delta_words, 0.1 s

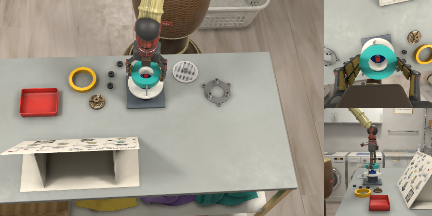R 11 1384 849, 0 100 0, -100 0 5, 106. Base. Camera 1522, 5 89 46, 100 -5 0

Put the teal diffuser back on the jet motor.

R down 5 near 1 tipaway 0 close 10
